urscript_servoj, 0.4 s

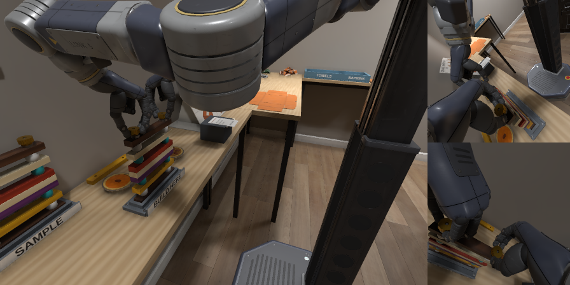R joints -30 59 -55 66 9 -98 78, 460 195 213, 0 0 -100, 100 -9 0, 19, tips 15 30 124, 24 64 125, 6 64 126, -11 43 56, -22 42 51. L joints 59 71 -78 67 104 -100 -98, 459 316 213, 0 -1 -100, 30 95 -1, 18, tips 14 -30 124, 24 -62 125, 7 -64 125, -10 -43 56, -22 -42 51. Torso joints 742. Base. Camera 131 685 412, 31 -84 -44, -94 -35 2
servoj([-0.5181, 1.0301, -0.9664, 1.1478, 0.1562, -1.7044, 1.3652]) # right
rq_move(205) # right
set_thumb([0.015, 0.030, 0.124]) # right
set_index([0.024, 0.064, 0.125]) # right
set_middle([0.006, 0.064, 0.126]) # right
set_ring([-0.011, 0.043, 0.056]) # right
set_little([-0.022, 0.042, 0.051]) # right
servoj([1.0324, 1.2324, -1.3604, 1.1624, 1.8232, -1.7384, -1.7179]) # left
rq_move(206) # left
set_thumb([0.014, -0.030, 0.124]) # left
set_index([0.024, -0.062, 0.125]) # left
set_middle([0.007, -0.064, 0.125]) # left
set_ring([-0.010, -0.043, 0.056]) # left
set_little([-0.022, -0.042, 0.051]) # left
set_torso([0.742])
set_base([0.000, 0.000, 0.0000])

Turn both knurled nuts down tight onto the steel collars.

servoj([-0.3348, 0.9873, -1.0363, 1.3161, 0.3014, -1.4791, 0.9613]) # right
rq_move(185) # right
set_thumb([0.015, 0.026, 0.125]) # right
set_index([0.024, 0.068, 0.125]) # right
set_middle([0.007, 0.069, 0.126]) # right
set_ring([-0.011, 0.043, 0.055]) # right
set_little([-0.022, 0.041, 0.051]) # right
servoj([1.2220, 1.1712, -1.3748, 1.3850, 1.7623, -1.4860, -1.2843]) # left
rq_move(186) # left
set_thumb([0.015, -0.025, 0.124]) # left
set_index([0.024, -0.067, 0.125]) # left
set_middle([0.007, -0.068, 0.125]) # left
set_ring([-0.010, -0.042, 0.056]) # left
set_little([-0.021, -0.042, 0.051]) # left
set_torso([0.741])
set_base([0.000, 0.000, 0.0001])
